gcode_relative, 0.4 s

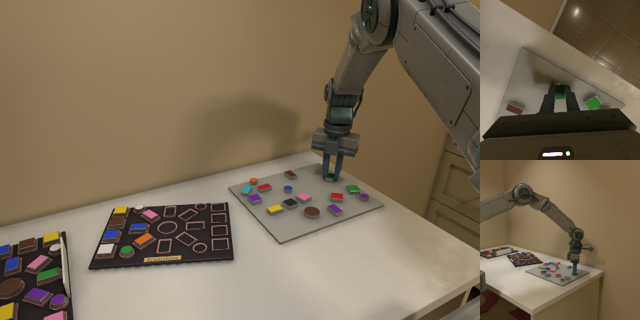R 634 -258 25, 0 1 -100, -82 -57 0, 19. Base. Camera 31 319 469, 80 -40 -45, -45 -89 -1

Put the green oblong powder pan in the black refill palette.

G91 G1 X3.0 Y22.3 Z29.4 A0.0 B-0.1 C2.5 S14.0
